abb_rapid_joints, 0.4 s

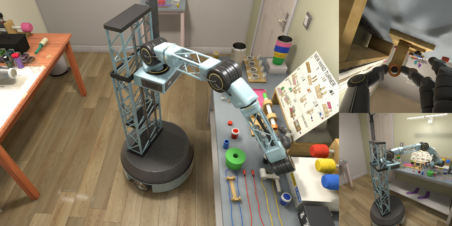R joints 22 74 3 60 52 103 108, 790 -38 113, -26 93 -25, -89 -33 -33, 28, tips 0 -29 176, 30 94 176, 0 22 178, -30 95 177. Torso joints 531. Base. Camera 743 -1064 1132, -35 62 -70, 88 47 -3
MoveAbsJ [21.6,73.8,2.6,60.0,52.1,102.7,108.3], vmax, fine, tool0;
g_MoveTo 28.2;
Set_thumb [0.0,-29.1,176.0];
Set_index [30.3,93.9,176.1];
Set_middle [0.0,22.4,178.3];
Set_ring [-30.3,94.7,176.7];
Set_torso [531.0];
Set_base [0.0,0.0,0.0];

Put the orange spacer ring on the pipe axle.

MoveAbsJ [18.2,65.9,-1.2,67.8,48.2,92.5,104.6], vmax, fine, tool0;
g_MoveTo 13.0;
Set_thumb [0.0,-19.1,173.0];
Set_index [30.3,94.0,176.0];
Set_middle [0.0,6.4,172.3];
Set_ring [-30.3,94.3,176.8];
Set_base [-0.1,0.0,0.0];
